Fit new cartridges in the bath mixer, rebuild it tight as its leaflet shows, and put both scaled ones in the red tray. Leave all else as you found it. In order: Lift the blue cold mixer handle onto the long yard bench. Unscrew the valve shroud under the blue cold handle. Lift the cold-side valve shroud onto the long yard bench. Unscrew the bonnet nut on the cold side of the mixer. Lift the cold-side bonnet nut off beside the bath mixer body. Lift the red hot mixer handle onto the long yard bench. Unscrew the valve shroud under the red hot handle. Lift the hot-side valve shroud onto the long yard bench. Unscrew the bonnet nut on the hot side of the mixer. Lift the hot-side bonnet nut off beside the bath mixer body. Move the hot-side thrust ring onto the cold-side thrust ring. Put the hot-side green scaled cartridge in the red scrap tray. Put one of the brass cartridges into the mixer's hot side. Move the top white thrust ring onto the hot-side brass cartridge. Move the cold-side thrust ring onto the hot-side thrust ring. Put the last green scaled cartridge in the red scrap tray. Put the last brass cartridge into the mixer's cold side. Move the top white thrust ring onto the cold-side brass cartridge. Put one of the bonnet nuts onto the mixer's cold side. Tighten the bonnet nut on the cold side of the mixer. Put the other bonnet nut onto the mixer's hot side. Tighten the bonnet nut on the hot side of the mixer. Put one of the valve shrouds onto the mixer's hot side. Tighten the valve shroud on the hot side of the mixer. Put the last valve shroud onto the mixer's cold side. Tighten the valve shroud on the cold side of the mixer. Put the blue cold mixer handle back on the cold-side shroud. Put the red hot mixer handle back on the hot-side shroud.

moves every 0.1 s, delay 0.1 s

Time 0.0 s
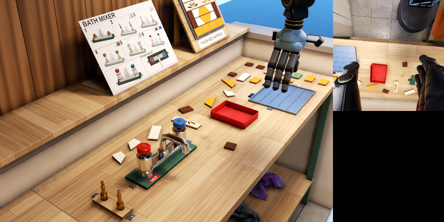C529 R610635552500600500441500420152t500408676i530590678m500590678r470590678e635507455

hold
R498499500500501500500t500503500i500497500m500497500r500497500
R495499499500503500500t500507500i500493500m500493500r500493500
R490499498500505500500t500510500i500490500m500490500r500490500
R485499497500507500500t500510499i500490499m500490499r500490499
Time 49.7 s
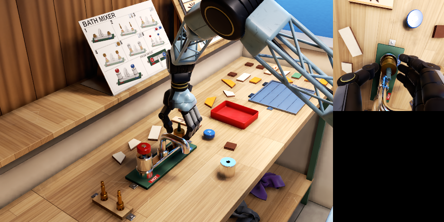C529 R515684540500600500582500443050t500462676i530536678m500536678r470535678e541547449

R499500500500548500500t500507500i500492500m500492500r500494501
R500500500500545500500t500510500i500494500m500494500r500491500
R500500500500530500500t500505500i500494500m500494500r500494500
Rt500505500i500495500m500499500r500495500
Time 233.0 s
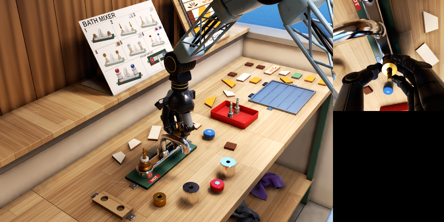C529 R515684540500600499455501589033t500473675i530515675m500530679r470514675e569537473

R499500503500553499500
R499500503500552500500
R500500503500552500500
R501500503500553500500
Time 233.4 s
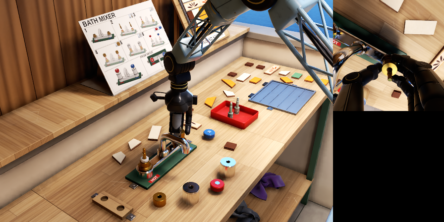C529 R515684540500600500527500596033t500473675i530515675m500530679r470514675e562538467

R501500503500553500500
R501500502500553500500
R502500502500552500500
R502500502500552500500
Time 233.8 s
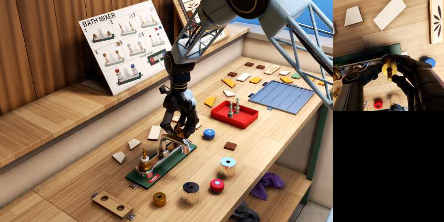C529 R514684540500600500586500552033t500473675i530515675m500530679r470514675e554540460

R502500501500552500500
R502500501499552500500
R502500501499551500500
R503500501500551500500
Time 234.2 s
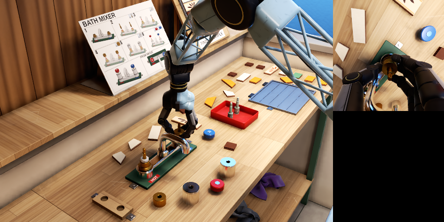C529 R514684540500600500596500472033t500474675i530515675m500531679r470514675e544545453

R503500500500551500500
R503500501500551500500
R505500502500550499500i500499499m500479493
R504500500500544499500
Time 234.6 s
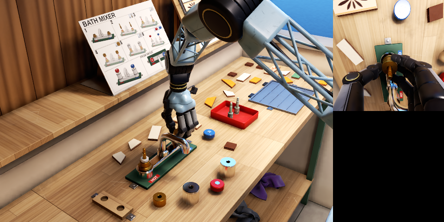C529 R514684540500600500562500422033t500473675i530514675m500530679r470514675e539549448

R501500498500527500500
hold
hold
Rt500517494i500501501m500482495
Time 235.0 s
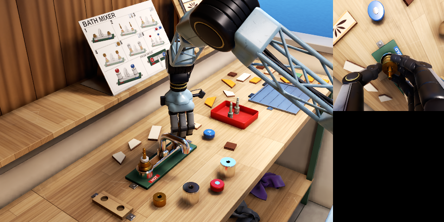C529 R514684541500600500527500404034t500473675i530513674m500531679r470514675e535552445

Rt500508498m500491498
Rt500499500i500501500m500500501e496503496
Rm500501500r500501500
hold
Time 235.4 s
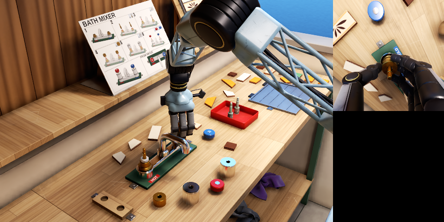C529 R514684541500600500527500404037t500471676i530514674m500531680r470514675e534553444

Rt500501499i500502500m500501499r500502500
Rt500500499i500503500m500502499r500503500
Rt500496500i500508501m500505500r500508501
Rt500493500i500514503m500505500r500514503
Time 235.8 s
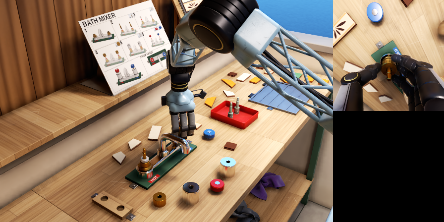C529 R515684541500600500526500404039t500469676i530515674m500532679r470516675e534553444

Rt500492500i500514503m500502500r500514503
Rt500496500i500511502m500499499r500510502
Rt500500501i500506501m500497499r500506501
Rt500502500
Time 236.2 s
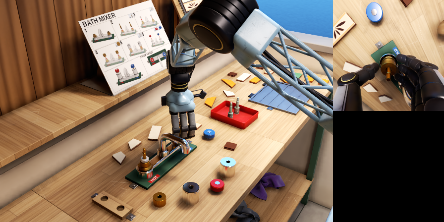C529 R515684540500600500526500403050t500463676i530530677m500536679r470530678e534553444

hold
hold
R500492500500493500500t500498500i500503501m500502500r500503500
R500484500500484500500t500498500
R501476500500477500500r500502500
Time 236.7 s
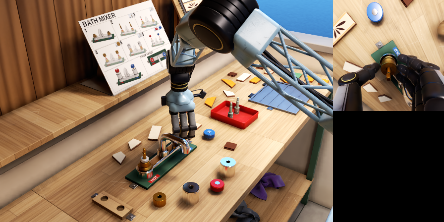C529 R515683540500600500530500404047t500464676i530533678m500534678r470533678e535552444

R501472500500472500500i500501500
R500470500500470500500
R499470497500468500500
R496472482500460500500
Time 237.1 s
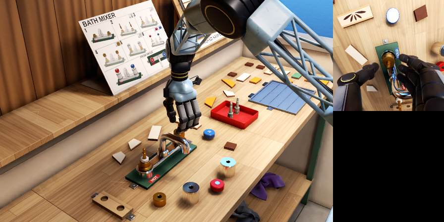C529 R515672540500600500563500422050t500462676i530535678m500536678r470535678e541543444

R491476464500451500500
R488481451500446500500
R487487446500443499500
R486492444500441499500
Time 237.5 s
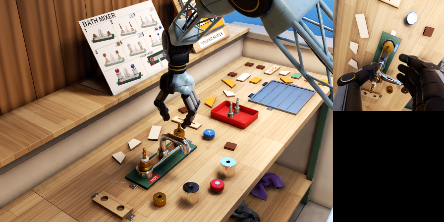C529 R511662525500600500599500488050t500462676i530535678m500536678r470535678e554527436

R486495441500440500500
R487499441499440500500
R486504441499440500500
R485511443500439500500
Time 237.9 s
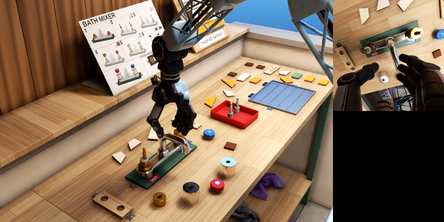C529 R506660504500600501580500560050t500462676i530535678m500536678r470535678e562520431

R486517444500439500500
R489525449500441499500
R490532455499442500500
R491539465499444500500
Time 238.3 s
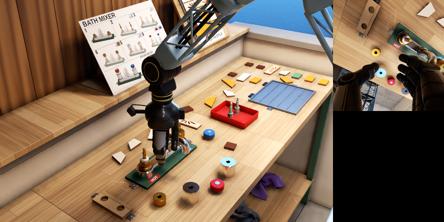C529 R499669479500600501494499600050t500462676i530535678m500536678r470535678e564518430

R494544474499446500500
R496542484499454500500
R499535493499465500500
R500521498500478501500
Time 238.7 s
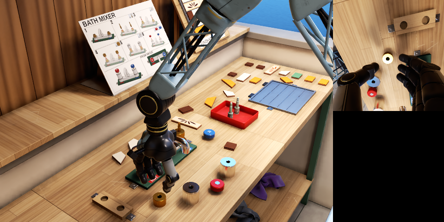C529 R497684469501600500434500575050t500462676i530535678m500536678r470535678e559523436

R501509500
hold
hold
R500501500
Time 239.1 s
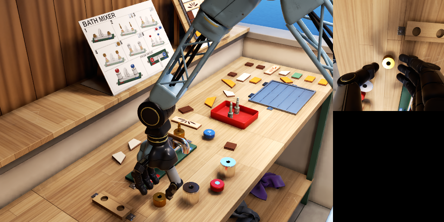C529 R497690469500600500420500560050t500462676i530535678m500536678r470535678e557526439

R500508500
R501516500t500502500i500498500m500498500r500498500
R500521500t500505500i500494500m500495500r500494500
R500520500t500509500m500492500r500491500
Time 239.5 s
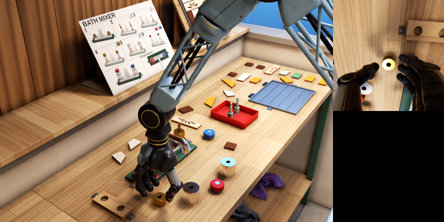C529 R497693469500600500420500561049t500462676i530535678m500535678r470535678e556528440

R500513500t500505500i500494500m500495500r500495500
Rt500505500i500494500m500495500r500495500
Rt500503499i500498499m500498499r500498499
Rt500512496i500495498m500494498r500494498
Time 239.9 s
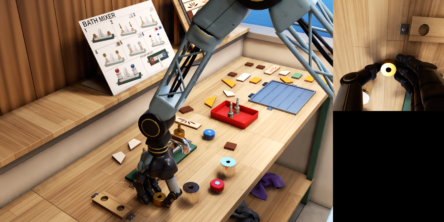C529 R497699469500600500421500561038t500468676i530528678m500530678r470528678e552531442

R500498500t500519493i500493497m500489497r500491497
R500490500t500520493i500492498m500487497r500491498
R500481500i500493499m500483496
R501476500t500513496m500480494r500496499
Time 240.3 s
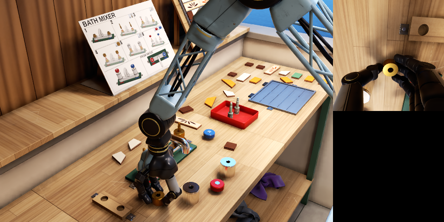C529 R497697469500600500421500561035t500475674i530521676m500534679r470519676e553530441

R500476500t500511497i500498500m500482496r500498500
R500485500t500508498i500501500m500483496r500500501
Rt500506499i500502501m500485497r500502501
R500500500t500505499i500503501r500503501
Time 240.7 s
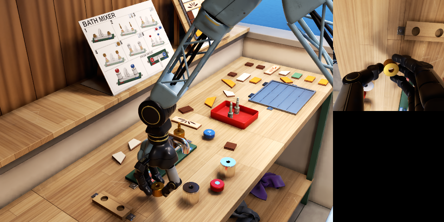C529 R497689469500600500421499561035t500476674i530517675m500534679r470516675e558525439

Rt500504499i500503501m500487497r500503501
R500498501500497500500t500503499i500503501m500488497r500503501
R499492504500482500500t500503500i500503501r500503501
R497486508500465500500t500503500m500489498
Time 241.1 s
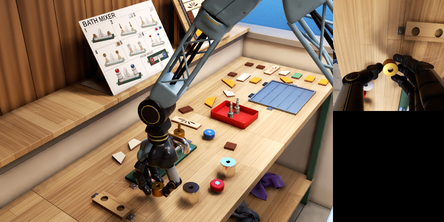C529 R497689469500600500420500560036t500473675i530520677m500533679r470519677e558525439

R496482513500455500500m500488497
R494483515500452500500i500501500m500490498
R493484516500451500500i500501500m500492498r500501500
R494484516500452500500t500504498
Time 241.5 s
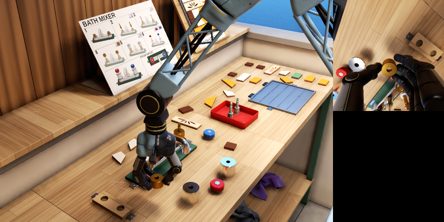C529 R495682474500600500400500496036t500471676i530522677m500531679r470521677e566524450

R494485517500452500500i500501500r500501500
R493486517500452500500m500491497
R493487517500453500500t500506498i500499500m500490497
R493487517500454500500t500509497i500498499m500489497r500498499
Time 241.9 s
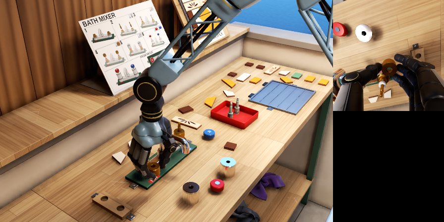C529 R492675481500600500426500433036t500471676i530523677m500530679r470522677e573525460

R493487517500454500500t500511497i500497499m500489497r500497499
R493488517500454500500m500488497
R493488517500454500500t500511497
R493489517500454500500t500510498
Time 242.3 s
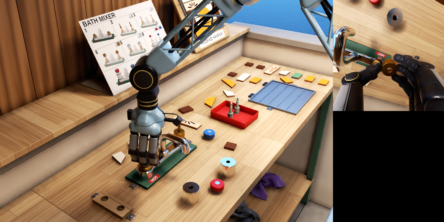C529 R489671487500600500476500403036t500472675i530521676m500531679r470520676e577527467

R493489518500455500500t500508498m500488497
R492490518500455500500m500489497
R492493518500454500500t500507498i500501500r500501500
R493498517500454500500t500506498m500490497
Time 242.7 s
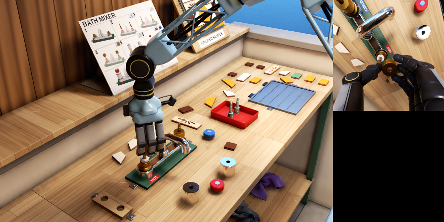C529 R486666494500600500541500409036t500472676i530520676m500532679r470519676e581532477

R494503516500454501500t500505499
R496511510500453501500i500501501m500488497
R498519504501452500500
R499518500501463500500t500507498m500488497
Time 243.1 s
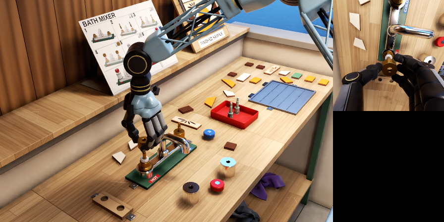C529 R484667501500600499589500454036t500472676i530521677m500531679r470520676e584541488

R500508499500482500500
R501500500t500506499m500490498
Rr500501501
hold
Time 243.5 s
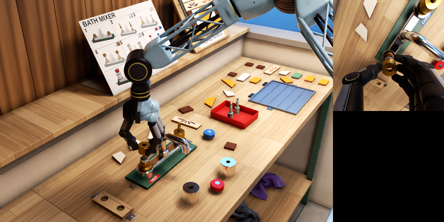C529 R484672501500600500599500486036t500471676i530522677m500531679r470520676e584546493

R500502500
R499504500t500505498i500501500m500491498e501506505
R499510500t500504499r500501500e502513512
R499516500t500503499m500492498e501516513
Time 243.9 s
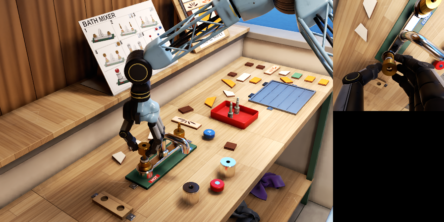C529 R484673501500600500599500486036t500471677i530522677m500531679r470521677e584547493

R500520500i500501500
R500520500t500504499m500491498
R500515499m500490498
R500510500t500506498i500499500r500499500
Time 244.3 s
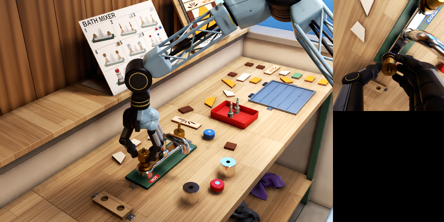C529 R483681501501600500599499486037t500471676i530523677m500531679r470522677e583552497

R500504500
Rm500491498
hold
R500500500500500501500t500505499
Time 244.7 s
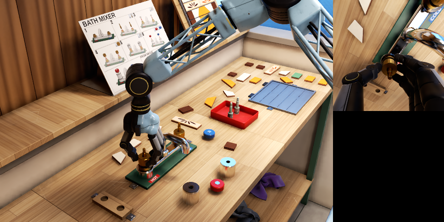C529 R484683501500600500599499486036t500471676i530522677m500531679r470521677e582554498

hold
hold
R500500500500503500500
R500500500500519500500
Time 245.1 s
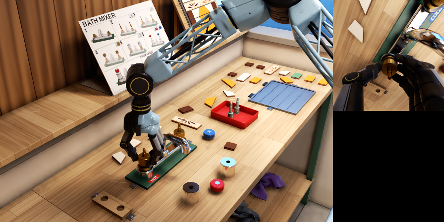C529 R484683501500600500599500486036t500471676i530522677m500531679r470521677e583553498

R500500500500536500500t500504499i500501500r500501500
R500500500500546500500m500492498
R501500500500548500500
R501500500500548500500m500490498
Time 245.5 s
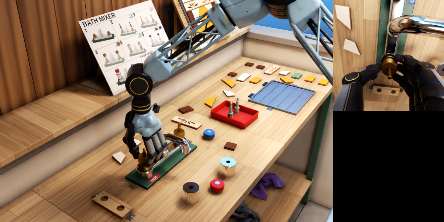C529 R484683501500600500579500439036t500471676i530523677m500531679r470522677e580549493

R501500500500548500500t500505499m500491498
R501500500500548500500i500499500r500499500
R501500500500549500500e490489483
R501500499500549500500m500492498
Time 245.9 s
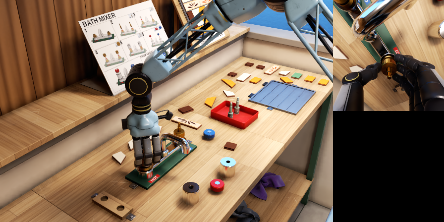C529 R484683501500600500521500402035t500471676i530523677m500529679r470522677e575544485

R500500500500549500500
R500500500500550500500i500501500m500493498r500501500
R500500500500551500500t500505498
R500500499500551500500m500494498
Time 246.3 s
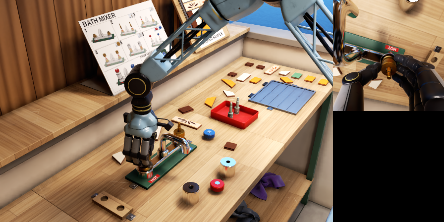C529 R484683501500600500451500413035t500471677i530523677m500529679r470522677e570540478

R500500499500551500500m500493498
R500500500500551500500t500506498i500499500m500492498r500499500
R500499500500551500500t500509498i500498500m500492498r500498500
R500499500500551500500t500510497i500498499m500491497r500498499
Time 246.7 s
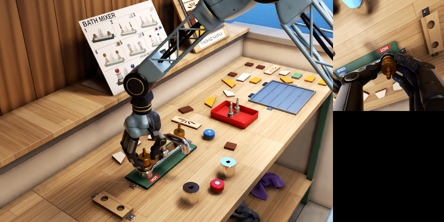C529 R484684501500600500405500469035t500471676i530523677m500529678r470522677e565537469

R499500500500552500500
R499500500500552500500t500509498m500491498
R499499500500551500500
R499499500500551500500
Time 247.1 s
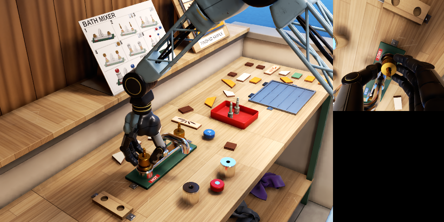C529 R484684501500600500409500542035t500471676i530521676m500529678r470520676e559535460

R499500500500551500500
R499500501500551500500
R499500501500551500500t500508498
R499500501501552500500i500501501m500492498
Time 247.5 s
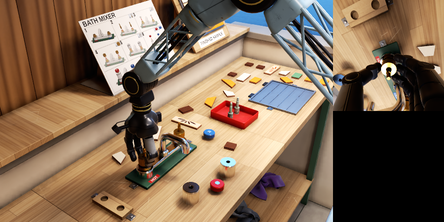C529 R484683501500600499462501592035t500471676i530521676m500529678r470520676e553535452

R499500501501552500500t500507498r500501501
R500500501500551500500
R500500501500551500500
R500500501500551500500
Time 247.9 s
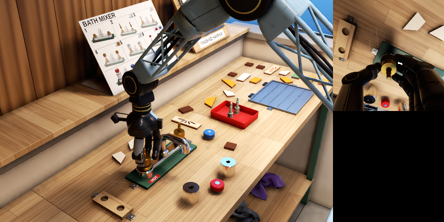C529 R484683501500600499535501594035t500471676i530522677m500529678r470521677e548536443

R500500501500551500500t500507498m500493498
R501500501500551500500t500506498
R501500501500552499500
R501501501500552499500
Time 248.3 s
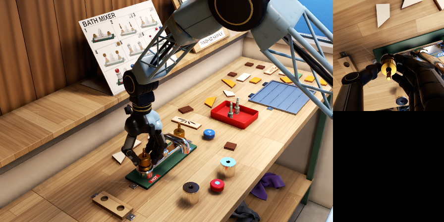C529 R484683501499600500589501545035t500470676i530522677m500529678r470521677e542538435

R501501501500551499500
R501500500500550500500
R501501500500550500500t500508498
R501501500500550500500t500505499m500495499
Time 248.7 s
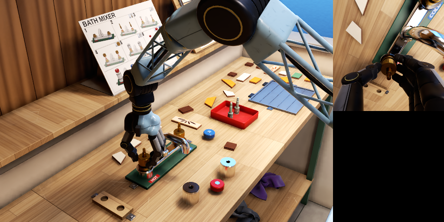C529 R484683501499600500596500473035t500470676i530522677m500529678r470521677e536542427

R501501500500550499500t500501500m500499500
R501501500500548499500t500499500i500501500m500501500r500501500
R500501500500533500500t500499500
R500500500500514500500t500499500i500502500m500501500r500502500
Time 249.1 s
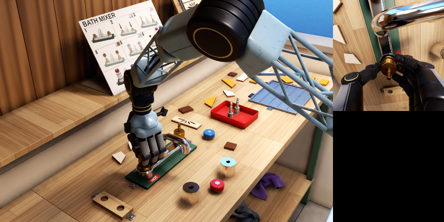C529 R484684501500600500557500418038t500469676i530523677m500530678r470521677e531547419

Rt500499500i500502500m500501500r500502500
R501500500t500496500i500505500m500504500r500505500
Rt500492499i500510500m500508499r500511500
R500500500500498500500i500510500m500506499r500511500
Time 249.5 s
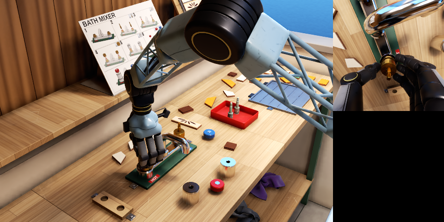C529 R484684501500600500552500414043t500466677i530526677m500533678r470525677e530548417

R500500500500484500500t500497500m500502500
R500500500500465500500m500499500
R501499501500454500500t500501500m500498500
R501499500500451500500
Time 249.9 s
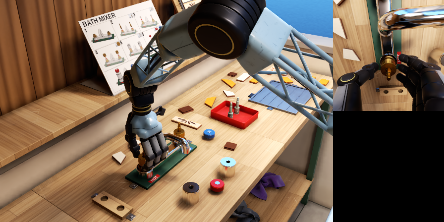C529 R484684501500600500577500436051t500462676i530535678m500537678r470535678e532546420

R500500500500450500500
R500500500500450500500
R500499501500451501500
R500499500500451501500
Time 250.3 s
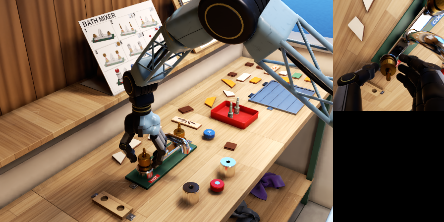C529 R484684501500600500600500503050t500462676i530535678m500536678r470535678e537542428

R500499500500450500500
R500500499500449500500
R500500500500449500500
R500500500500449500500
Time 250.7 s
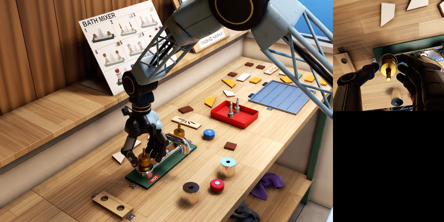C529 R484684501500600500573500569050t500462676i530535678m500536678r470535678e543538436

R500499500500449500500
R500499500500449500500
R501499500500449500500
R500500500499449500500
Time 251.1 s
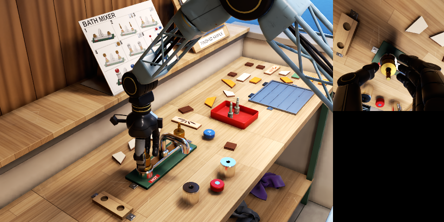C529 R484684501500600501507499600050t500462676i530535678m500536678r470535678e548536444

R500500500499449500500
R500500501500449500500
R500499500500449501500
R500499500500449500500
